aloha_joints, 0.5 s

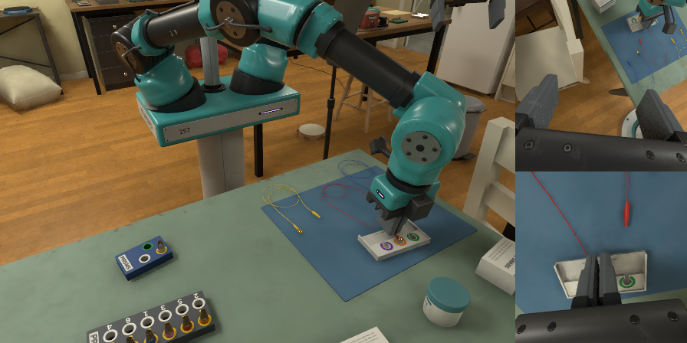R joints -20 74 51 -15 71 -146, 765 19 829, -15 1 -99, 8 100 0, 3. L joints 0 13 107 8 26 132, 609 307 1110, 56 -34 -76, -57 -82 -6, 94. Camera 1085 -400 1251, -75 38 -55, 46 89 -2
[-0.004, 0.235, 1.870, 0.134, 0.448, 2.301, 1.00, -0.355, 1.292, 0.884, -0.270, 1.245, -2.557, 0.03]

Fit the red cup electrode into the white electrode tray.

[-0.004, 0.235, 1.869, 0.134, 0.448, 2.301, 1.00, -0.356, 1.294, 0.887, -0.270, 1.239, -2.554, 0.00]
